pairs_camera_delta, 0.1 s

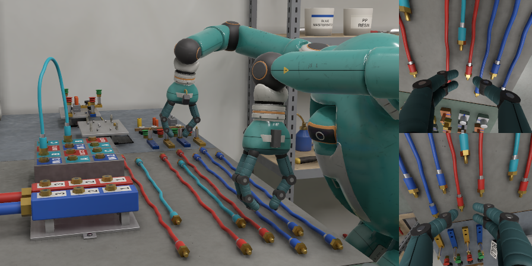R -62 -4 1595, -13 94 32, -97 -5 -23, 26, tips 0 -22 145, 12 21 146, -12 21 146. L 116 124 1005, -6 100 4, 95 4 32, 26, tips 0 22 145, 12 -21 146, -12 -21 147. Base. Camera 395, 0 -98 -20

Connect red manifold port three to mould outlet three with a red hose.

R: position x=+2 y=+5 z=+2 rotation rx=+0.4 ry=-1.9 rz=-1.9 thumb thumb_x=+0 thumb_y=+0 thumb_z=+0 index index_x=+0 index_y=+0 index_z=+0 middle middle_x=+0 middle_y=+1 middle_z=+0 | L: position x=+5 y=+6 z=-2 rotation rx=+0.2 ry=+2.5 rz=-1.5 grip=-1 thumb thumb_x=+0 thumb_y=+0 thumb_z=+0 index index_x=+0 index_y=+0 index_z=+0 middle middle_x=+0 middle_y=+0 middle_z=+0 | base forward=+0 left=+0 turn_left=+0.0
